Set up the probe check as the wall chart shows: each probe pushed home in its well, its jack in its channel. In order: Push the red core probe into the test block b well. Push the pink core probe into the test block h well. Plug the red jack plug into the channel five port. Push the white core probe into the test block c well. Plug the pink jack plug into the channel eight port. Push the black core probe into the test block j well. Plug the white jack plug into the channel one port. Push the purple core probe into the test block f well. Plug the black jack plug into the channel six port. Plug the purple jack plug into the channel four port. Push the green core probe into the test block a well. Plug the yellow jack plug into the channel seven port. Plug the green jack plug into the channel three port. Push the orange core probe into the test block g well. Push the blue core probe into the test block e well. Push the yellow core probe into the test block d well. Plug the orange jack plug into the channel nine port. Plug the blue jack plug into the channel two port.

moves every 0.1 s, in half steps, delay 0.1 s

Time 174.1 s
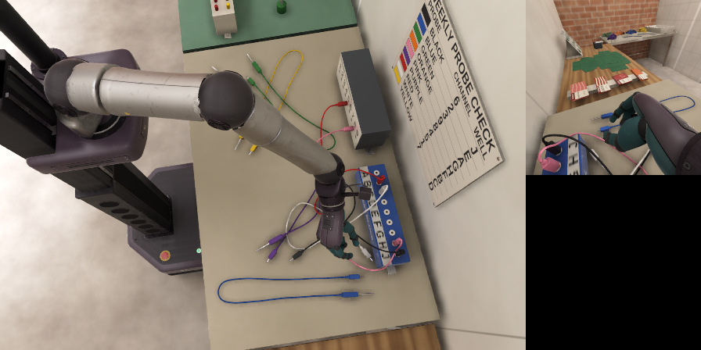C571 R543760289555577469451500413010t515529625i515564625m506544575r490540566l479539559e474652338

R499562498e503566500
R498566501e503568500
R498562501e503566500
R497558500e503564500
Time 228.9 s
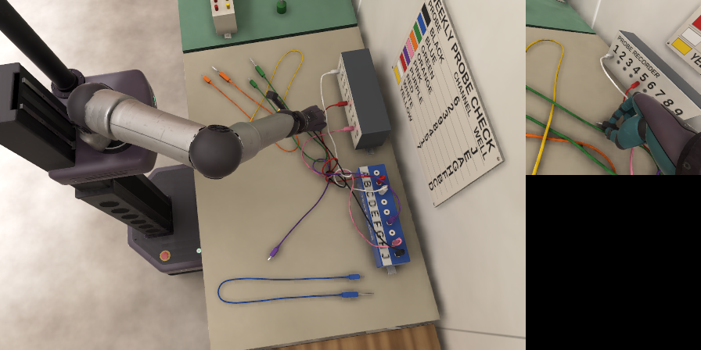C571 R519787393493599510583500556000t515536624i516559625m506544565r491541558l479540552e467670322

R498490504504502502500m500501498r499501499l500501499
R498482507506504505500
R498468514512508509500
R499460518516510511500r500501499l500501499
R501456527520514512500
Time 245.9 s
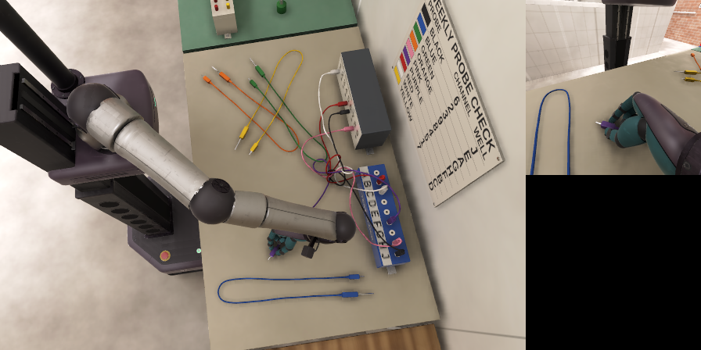C571 R493789293466583456421500562000t515536624i516560626m507543573r490540565l479539559e461701307

Rt501508498i501493498m500500497r500500497l501500497
Rm500500497r500500497
Rt501508498i501493498m500500497l501501498
Rm500500497r500500497l500500498
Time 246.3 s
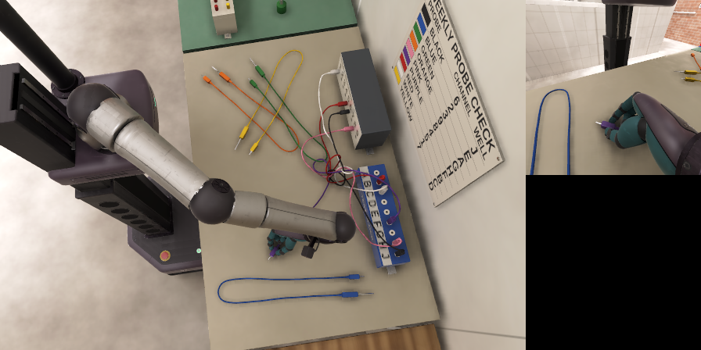C571 R493789293466583456421500562000t515536624i516560625m507543568r491540560l479540554e461701307

hold
Rm500500497r500501497l500500498
hold
Rm500500497l500501498
Rm500501498r499501498
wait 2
Rt501504499i501496499
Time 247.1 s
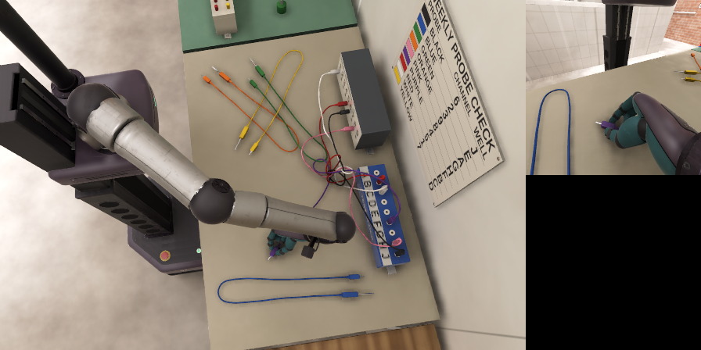C571 R493789293466583456421500562001t515536624i516560625m507544564r490542556l479541551e461701307

Rt500499500i500499500m500499500r501500501
Rt500498500i500502500
Rt500497500i500503500
hold
Rt500499500
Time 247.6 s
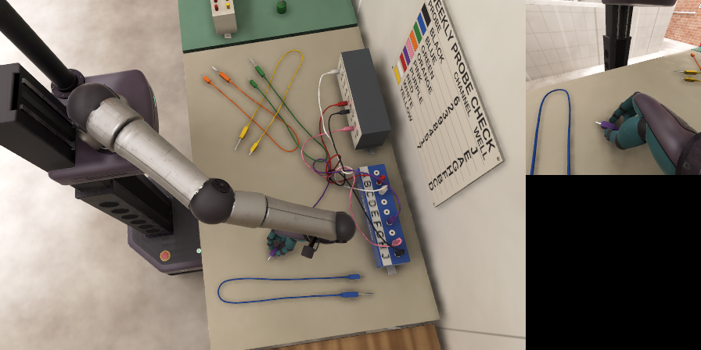C571 R493789293466583456421500562004t515534625i516562625m507544564r491542557l479541551e461701307

Ri500499500
R498496501
hold
Rt500499500m500500502r499499502l500499502
Rm500498504r499500503
Rm499500507r499499503l500499505
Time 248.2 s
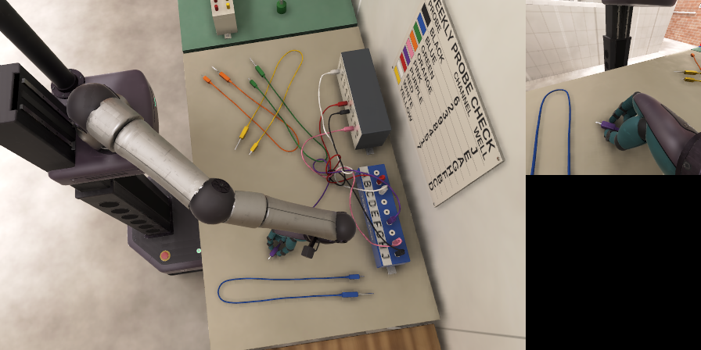C571 R493788293466583456421500562005t515532625i516562626m507543564r490541558l479540552e461701307

Rm499500505l500499503
Rm500500504r500500502
Rt500505500i500495500m500501505r500500506l501500504
hold
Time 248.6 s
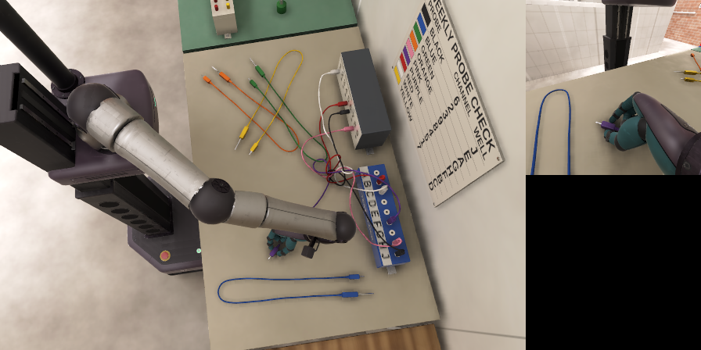C571 R493788293466583456421500562005t515532625i516562626m506543570r490540561l478539556e461701307

Rt500505500i500494500
Rt500504498i501495498r500500501
Rt501511496i502489496m500500498r500500498l500500498
Rt501518493i503483493m500500497r500500497
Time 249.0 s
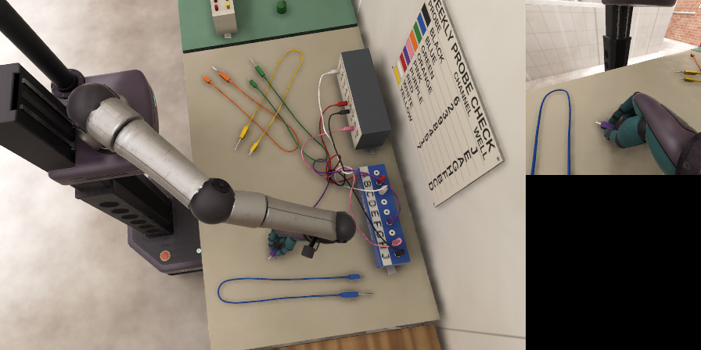C571 R493788293466583456421500562002t515534625i516559626m506544574r490540566l479539560e461701307

Rt502520493i503482493r500500497l501500497
Rm500500497r500500497l501501497
R497496502i503482492m500500497r500500497
Rm500500497r500500497l500500498
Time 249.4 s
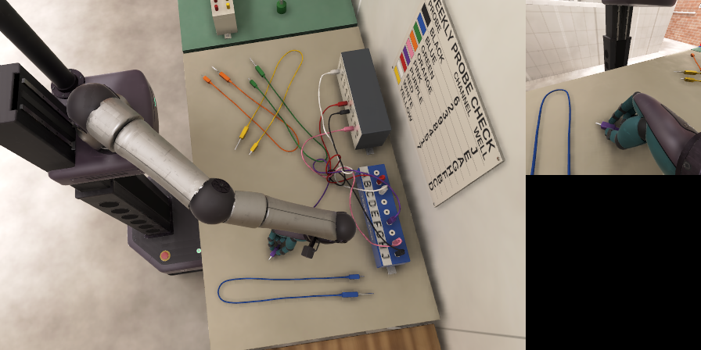C571 R493788293466583456421500562000t515536624i516558625m506544571r490540562l479540556e461701307

Rm500500497r500500497l500500498
hold
Ri503482493m500500497r500501497l500501498
hold
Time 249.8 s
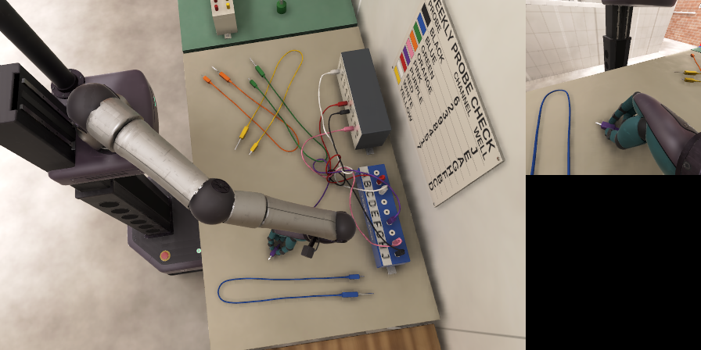C571 R493788294466583456421500562000t515536624i516558625m507544567r490540559l479540553e461701306

Rm500500497r500501498l500501498
hold
Rm500500497r500501499l500501499
R497494500
R497486500
R498472504500498500500m500501499r499501499
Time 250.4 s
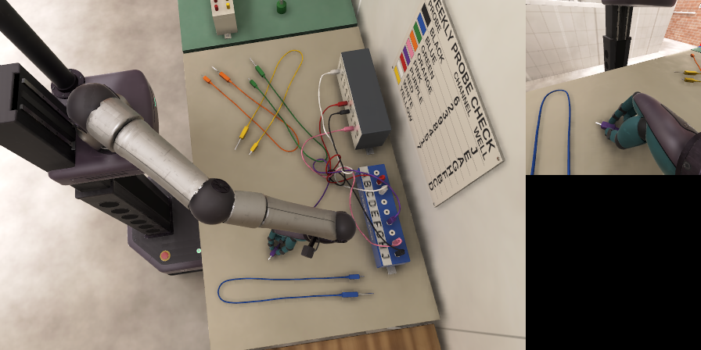C571 R493788293466583456421500562000t515536624i516558625m507544563r490542557l478541551e461700306

R498456514500492500500
R499440531500480500500
R496434554500464500500
R494432578500446500500
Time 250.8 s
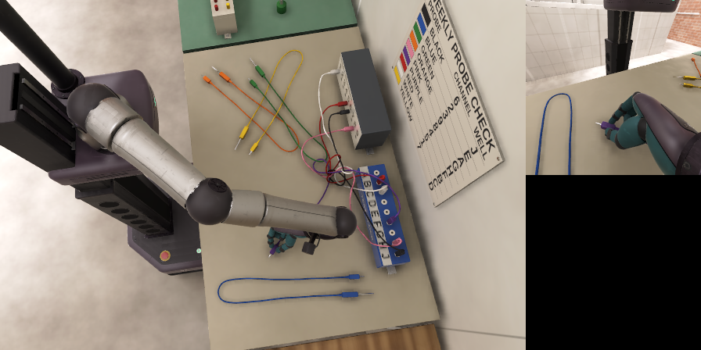C571 R493781296469583454417500556001t515536624i516558625m507545562r490543556l478542551e460691305

R493434599500432500500
R493436612500424500500
R492442617500420500500
R494450623500418500500e526418573
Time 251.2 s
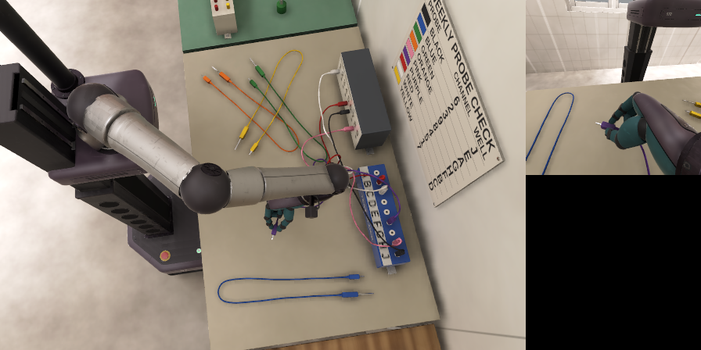C571 R493771309486583446404500526001t515536624i516558625m507545562r490543556l478542551e461680309

R497460629498418501500e531428585
R497468634498418501500
R497476639500418500500
R499482642501418502500
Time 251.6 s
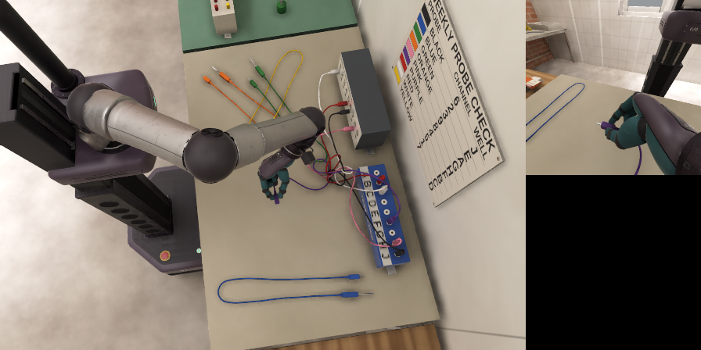C571 R494764330512583445402500478001t515536624i516558625m507545562r490543556l478542551e466667321

R500484644501418502500
R502486643500418500500e526488592
R505486640500418500500e520490588
R510490637502418499500e516494586
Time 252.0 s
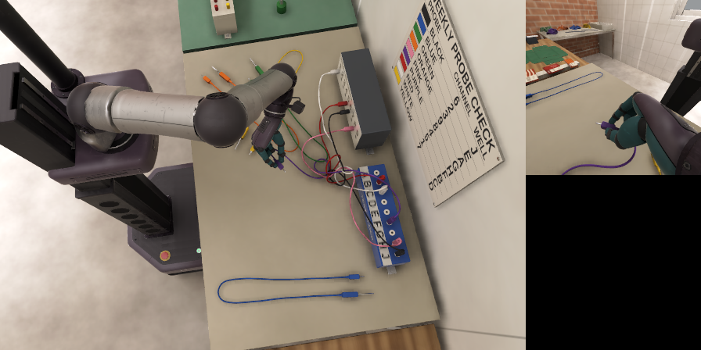C571 R496761355536583457423500436001t515536624i516558625m507545562r490543556l478542551e470663337

R519494635500418500500e513494586
R531498631500418500500e510498581
R542504629500416500500e508502572
R551508625502416499500
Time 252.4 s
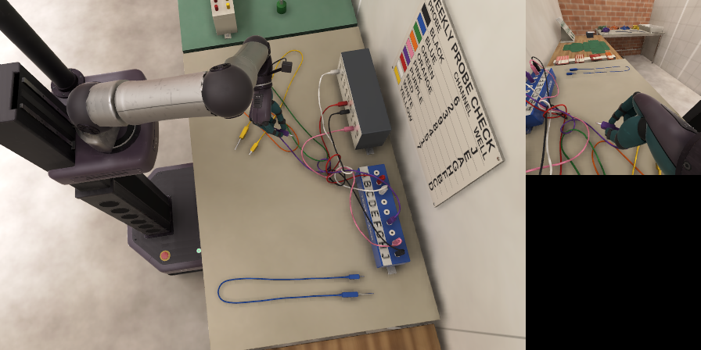C571 R500760381552583481467500406001t515536624i516558625m507545562r490543556l478542551e473662354

R557510623502416499500
R562512619502420499500
R566512611500426500500
R571514592499440498500
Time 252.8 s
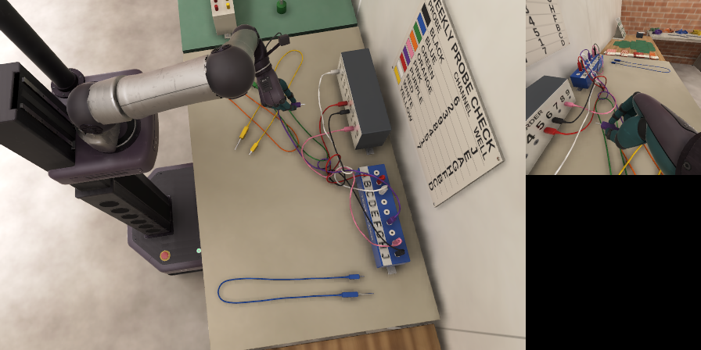C571 R510762403555583508514500401001t515536624i516558625m507545562r490543556l478542551e474663363

R579514566496462498500
R585518535493488498500
R590524509492512496500t504518493e515554532
R586534494492524496500
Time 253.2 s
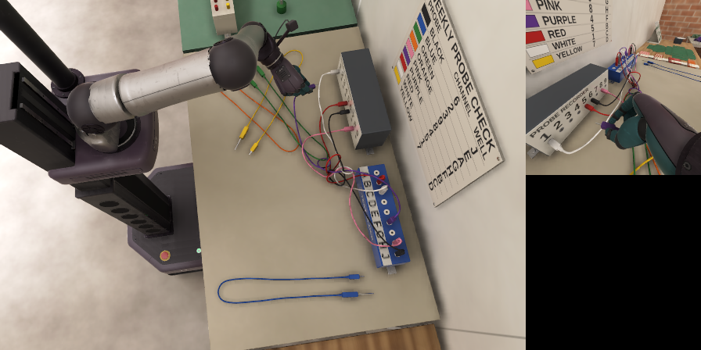C571 R522765415553583517534498406001t515536624i516558625m507545562r490543556l478542551e474665367

R575546490495530496500
R558550493496526498500
R540548497499520498500
R527538499499514498500
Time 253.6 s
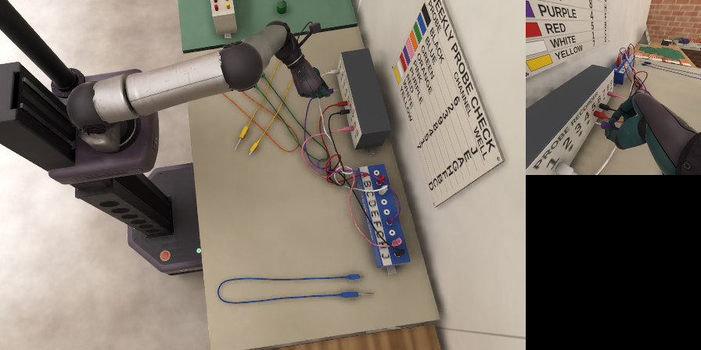C571 R535772414555583506520493402001t516536624i516558625m507545562r490543556l478542551e477677373

R517524499
R509512498
hold
R499500498
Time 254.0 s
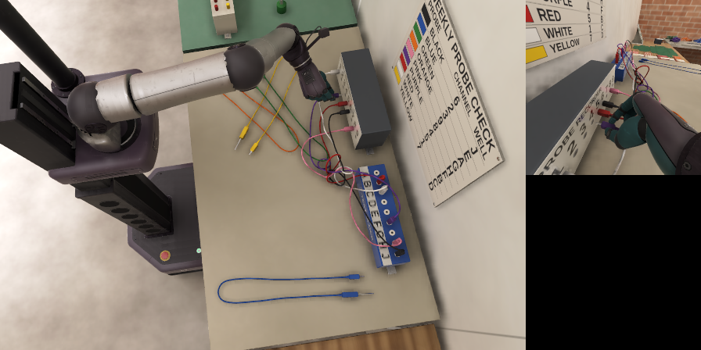C571 R539777414556583502514492401001t516536624i516558625m507545562r490543556l478542551e477683377

hold
hold
R499498498502498499500
R503500500502498496500
R507500499502498493500
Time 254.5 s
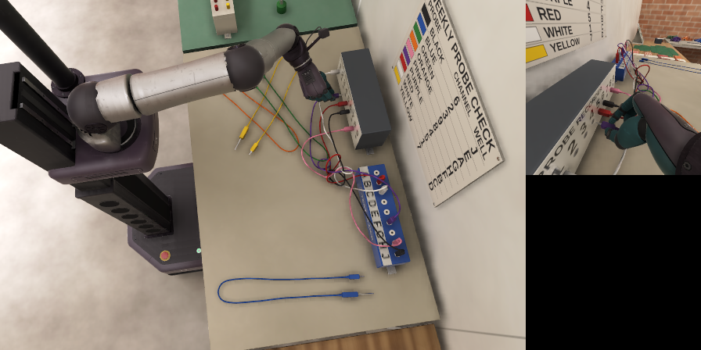C571 R540777414557582503515493401001t516536624i516558625m507545562r490543556l478542551e477683377

R509502498
R512502499
R510500500
R510500503
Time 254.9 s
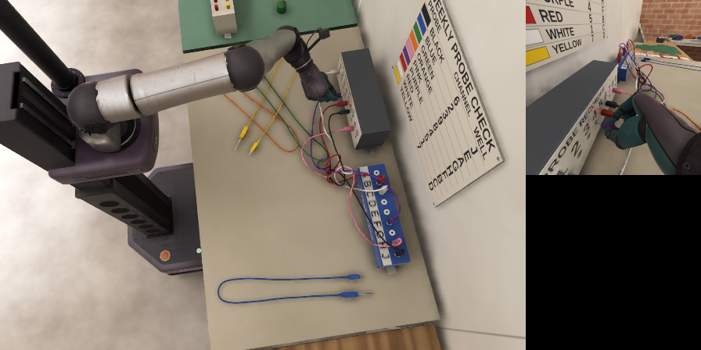C571 R541778414559581503515493401001t516536624i516558625m507545562r490543556l478542551e477684377

hold
hold
hold
R507496502500498503500
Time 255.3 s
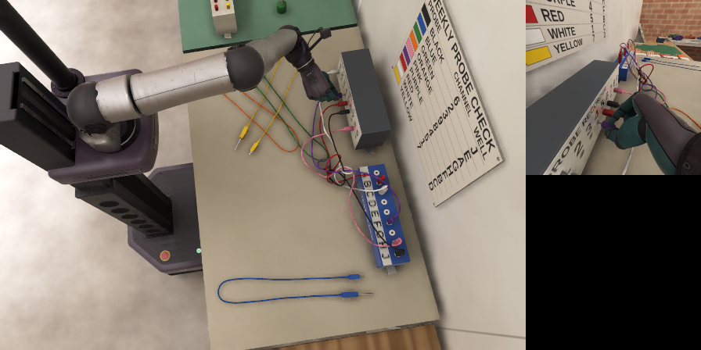C571 R542778415559581503515493401001t516536624i516558625m507545562r490543556l478542551e477685378

R511496507499496506500t503527488i506472487m500500501
R513496510t505535482i508465480
R515498509i508464479
R515498509i508463479
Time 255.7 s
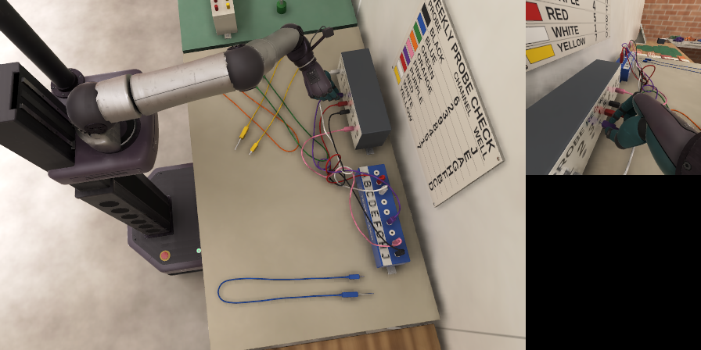C571 R543778415556583503516493402000t516538624i516559625m507545563r490543556l478542551e477685378

R517498509
R519498508
R522498508t505534482
hold
